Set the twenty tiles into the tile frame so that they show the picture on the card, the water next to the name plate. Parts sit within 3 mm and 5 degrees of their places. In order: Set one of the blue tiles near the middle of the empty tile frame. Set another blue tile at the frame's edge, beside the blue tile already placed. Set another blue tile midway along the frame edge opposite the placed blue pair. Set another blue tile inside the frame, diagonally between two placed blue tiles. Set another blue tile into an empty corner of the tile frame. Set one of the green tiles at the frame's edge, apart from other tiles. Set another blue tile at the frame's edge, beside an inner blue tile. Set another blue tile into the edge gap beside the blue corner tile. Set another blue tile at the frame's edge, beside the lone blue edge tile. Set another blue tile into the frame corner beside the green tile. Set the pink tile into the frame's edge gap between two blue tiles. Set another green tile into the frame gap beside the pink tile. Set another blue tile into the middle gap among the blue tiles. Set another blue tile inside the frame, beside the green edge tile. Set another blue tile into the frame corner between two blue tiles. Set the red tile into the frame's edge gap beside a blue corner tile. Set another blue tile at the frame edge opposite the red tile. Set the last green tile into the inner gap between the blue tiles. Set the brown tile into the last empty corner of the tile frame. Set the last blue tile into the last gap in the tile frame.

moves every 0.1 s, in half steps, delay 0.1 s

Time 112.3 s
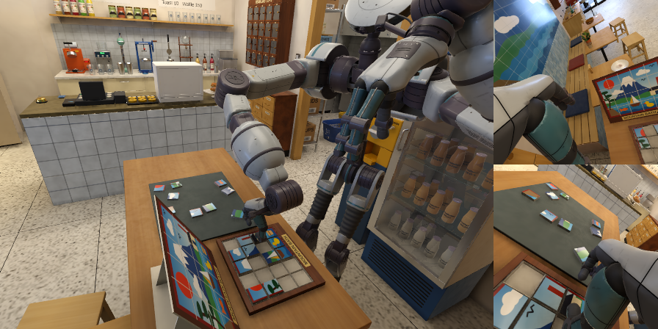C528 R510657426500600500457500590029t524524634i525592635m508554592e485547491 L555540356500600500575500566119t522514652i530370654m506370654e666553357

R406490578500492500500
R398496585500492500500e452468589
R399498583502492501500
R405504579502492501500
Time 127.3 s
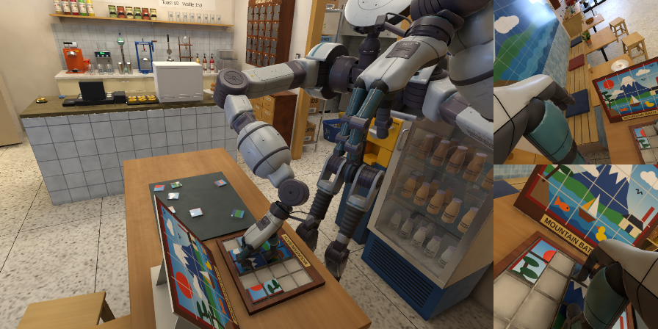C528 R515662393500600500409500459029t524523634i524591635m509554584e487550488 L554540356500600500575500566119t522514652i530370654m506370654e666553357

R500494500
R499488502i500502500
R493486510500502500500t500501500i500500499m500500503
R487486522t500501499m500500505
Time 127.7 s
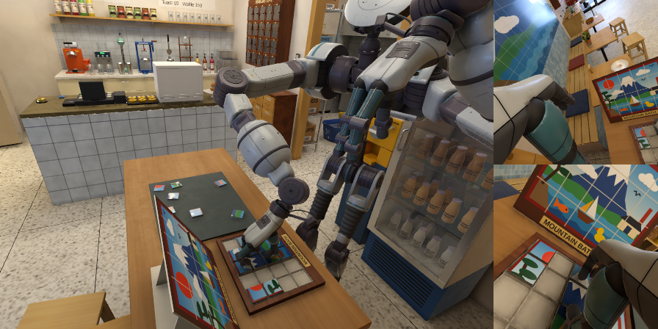C528 R514660393500600500408500460031t524523634i525593635m509554585e486548489 L554540356500600500575500566119t522514652i530370654m506370654e666553357

R476482541500504500500i500499500m500500506
R463478562500506500500
R447484582500506500500m500500503
R436492597500508500500
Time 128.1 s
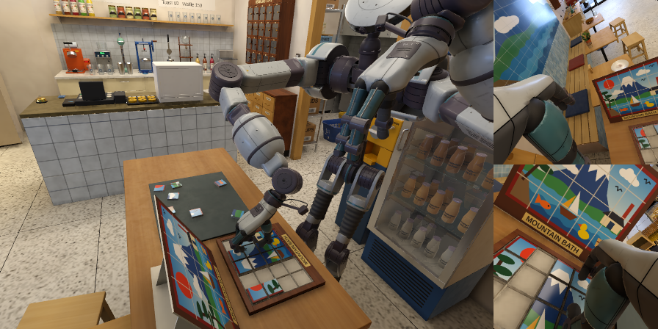C528 R507656406500600500407500463029t524524633i525593635m509554592e479544500 L555540356500600500575500566119t522514652i530370654m506370654e666553357

R430496602501508498500
R426496597501508498500e462478596
R423500595501508498500
R423500592502508501500
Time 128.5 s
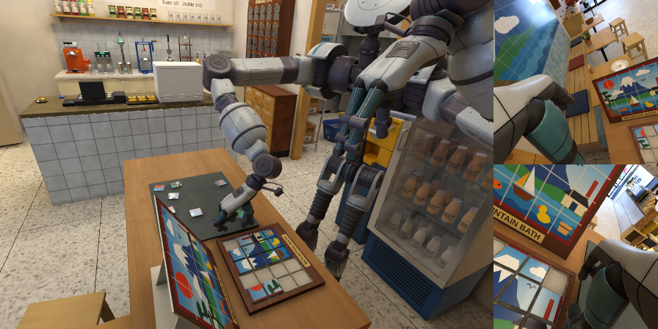C528 R491655427500600500405500469029t524524633i525593635m509554592e471540522 L554540356500600500575500566119t522514652i530370654m506370654e666553357

R418498589502510501500
R413498588500510500500
R412500587501508498500e488482597
R409500583501508498500e492500602
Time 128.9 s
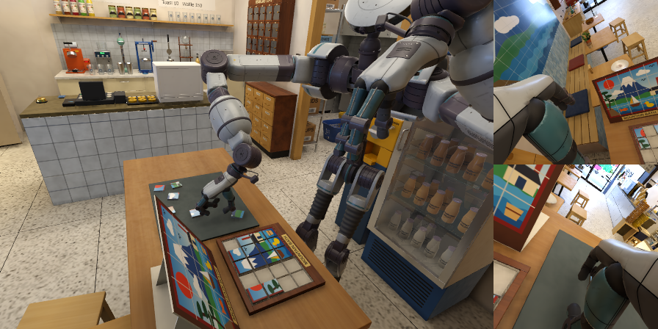C528 R473655446500600500403500475029t524524633i525593635m509554592e466537543 L554540356500600500575500566119t522514652i530370654m506370654e666553357

R407498576500510500500e497516608
R406504578500510500500
R400496572499508502500
R400502569502508501500
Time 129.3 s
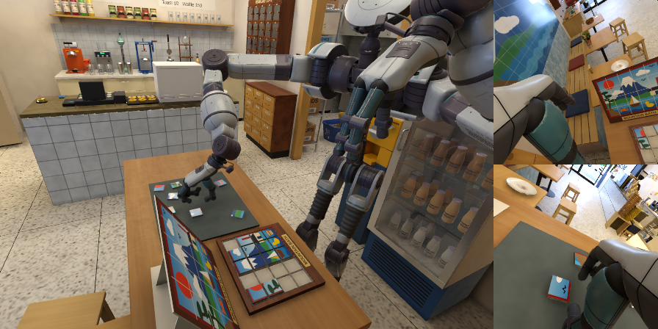C528 R452655463500600500402500481029t524524633i525593635m509554592e466539565 L554540356500600499575500566119t522514652i530370654m506370654e666553357

R403508564500508500500e507510563
R407510555500508500500e507522559
R422516545500506500500
R440516533499504502500
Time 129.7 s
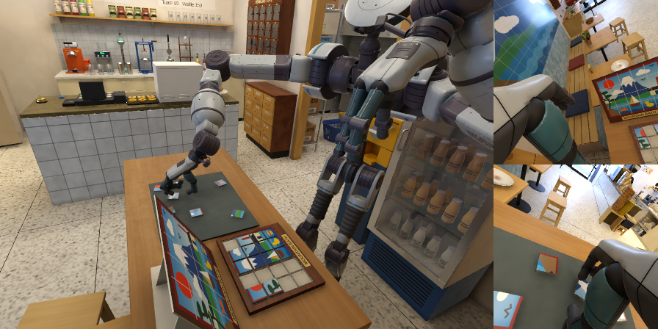C528 R433657475501600501401501487029t524524633i525593635m509554592e468542576 L554540356500600500575500566119t522514652i530370654m506370654e666554357

R462510519499504502500
R481506509
R493502503
hold
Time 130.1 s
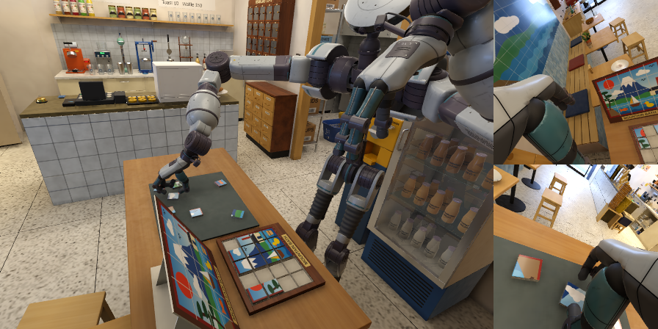C528 R427659478501600500401501488029t524524633i525593635m509554592e468543578 L555540356500600499575500566119t522514652i530370654m506370654e666553357

hold
hold
R501510498
R501518498
R500520500
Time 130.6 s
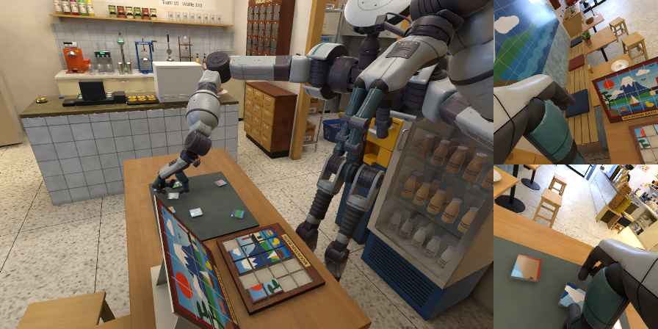C528 R427660478501600500401501488029t524524633i525593635m509554592e468544577 L554540356500600499575500566119t522514652i530370654m506370654e665554357

R498512499t500501500i500498500
R500510500t500505500i500495500
R502508501
Rt500505500i501495500
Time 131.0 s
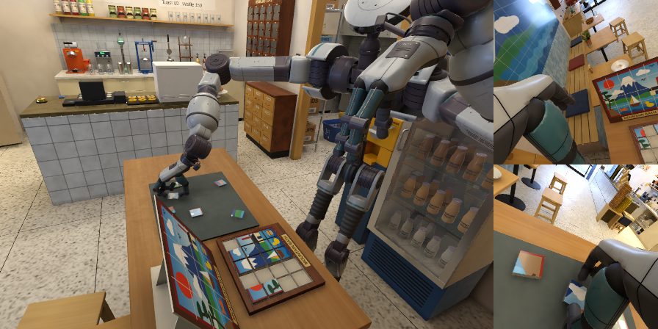C528 R427663478500600500401501488025t524526633i525589635m509554592e468545576 L554540356500600499575500566119t522514652i530370654m506370654e665553357

Rt500498500i501495500
Rt500500499i500498499
Rt501505498i501495498m500500498
Rt501512497i501492497m500499496
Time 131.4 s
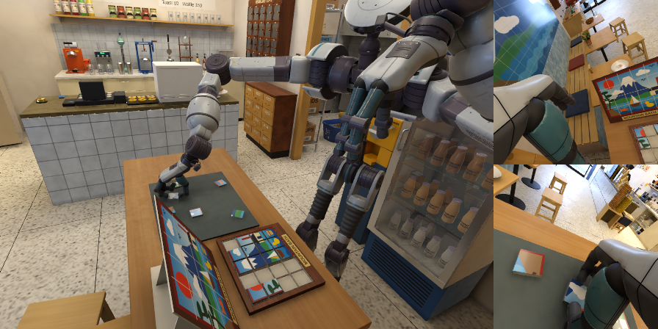C528 R427663478500600500401500488023t524526633i525586635m509554592e468545576 L554540356500600500575500566119t522514652i530370654m506370654e666554357

Rt501513497i502489496
R498498499t501514496i502487495m500500496
R498490499m500500496
R501480498m500500496
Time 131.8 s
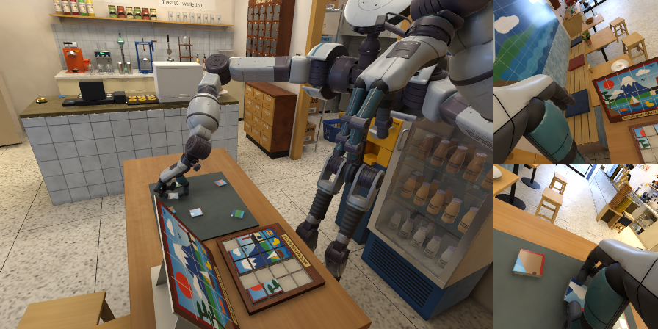C528 R427663478500600500401500488022t524528634i525587635m509554587e468545577 L554540356500600500575500566119t522514652i530370654m506370654e666554357

R511478495500506500500m500500496
R523480489500516500500
R540480474500528500500m500500496e494496459
R558480463502540501500e491498437
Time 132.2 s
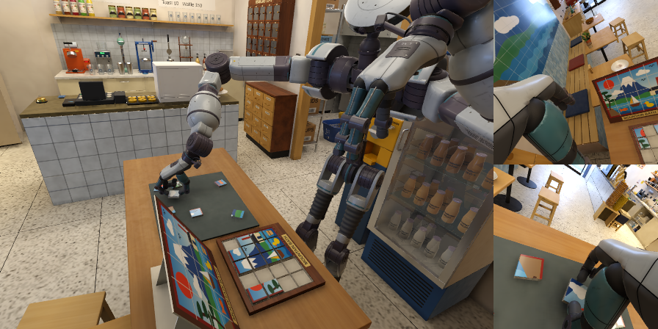C528 R430658476501600500400501497022t524528634i525587635m509554583e468544574 L554540356500600499575500566119t522514652i530370654m506370654e666553357

R573484449502552501500e490508410
R586494441503562500500m500501498e494522388
R589494433503566500500e499528377
R590496431503566500500e505534371
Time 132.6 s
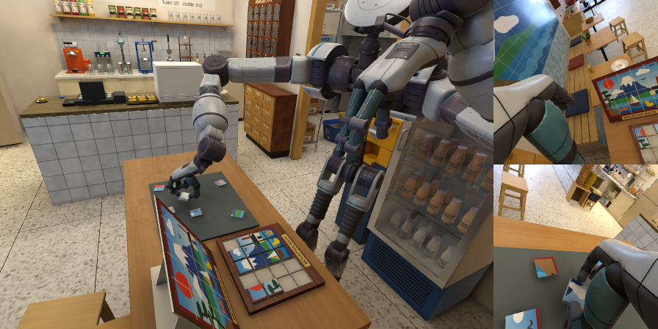C528 R446655465500600499407501536022t524528634i525587635m509554580e466547553 L554540356500600499575500566119t522514652i530370654m506370654e666553357

R589502433504566501500e513540374
R586498431504568501500e521542380
R584498427503568500500e528526378
R584502427503566500500e531500370
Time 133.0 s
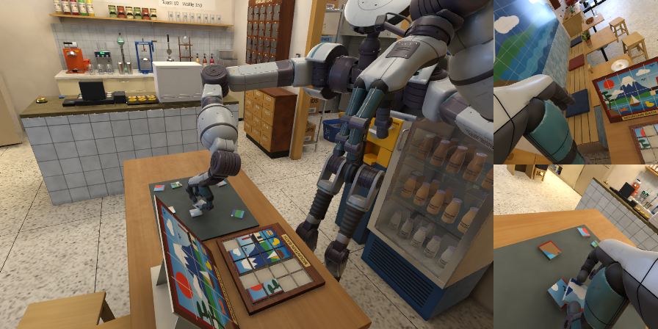C528 R467655449500600499440501580023t524528634i525587635m509555579e470555528 L554540356500600499575500566119t522514652i530370654m506370654e666553357

R579498423503566500500e536488373
R578498421501566498500e542488382
R575496418501568498500e544500396
R572498419501568498500e548502404
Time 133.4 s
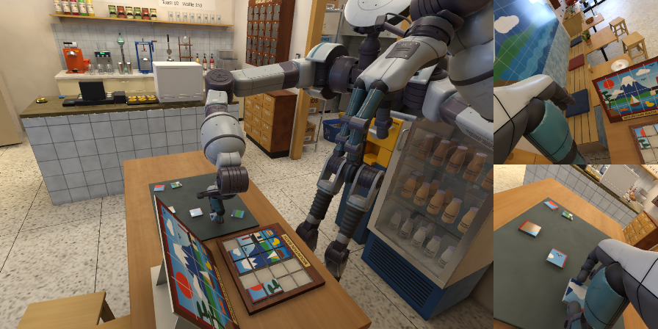C528 R484655432499600500486500599023t524528634i525587635m509555579e479553503 L554540356500600499575500566119t522514652i530370654m506370654e666553357

R572500419501566498500e547514416
R568496414500566500500e548524429
R568500414498568499500
R565500411498568499500
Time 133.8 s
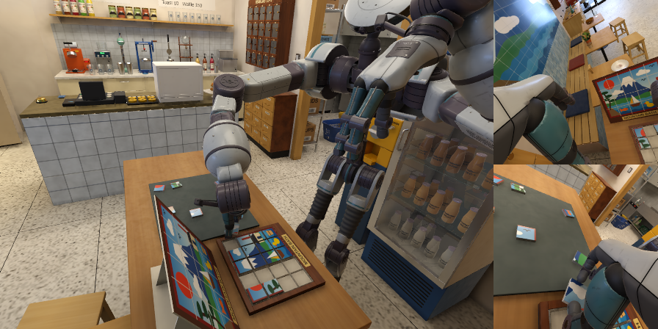C528 R499655415500600500535500594023t524528634i525587635m509555579e489558487 L554540356500600499575500566119t522514652i530370654m506370654e666553357

R564500410498566499500
R562504409498566499500
R559508410497564500500
R554514413497560500500
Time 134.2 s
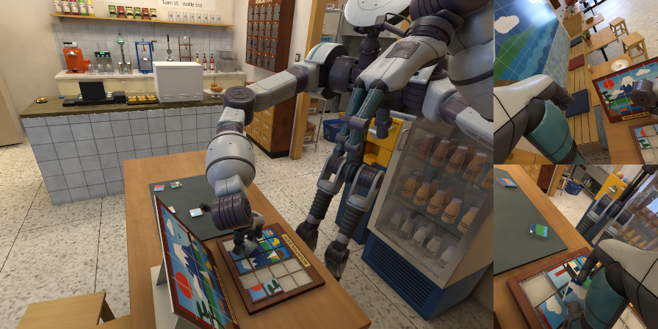C528 R510655398500600501570499571023t524528634i525587635m509555579e500565476 L554540356500600499575500566119t522514652i530370654m506370654e666553357

R542516427497550500500
R532516444497540500500
R519512462496526499500
R509508480496514499500
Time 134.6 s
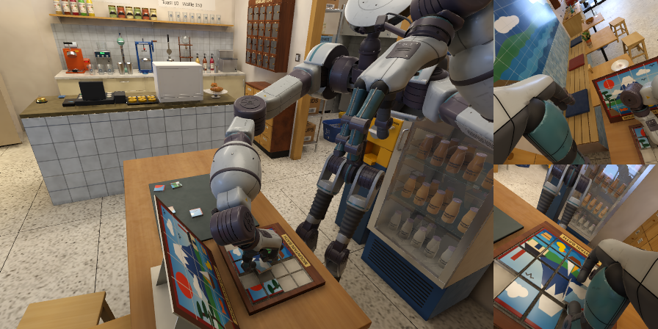C528 R519658384500600501590500543023t524528634i525587635m509555579e507569470 L555540356500600499575500566119t522514652i530370654m506370654e666553357

R503504492497506500500
hold
hold
hold
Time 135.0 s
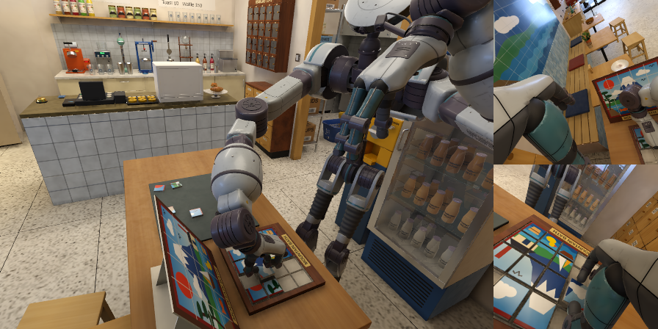C528 R519659382500600500592500540023t524528634i525587635m509555579e507570470 L554540356500600499575500566119t522514652i530370654m506370654e666553357

R498506499500502500500
R500512500
R500514500
R500510500
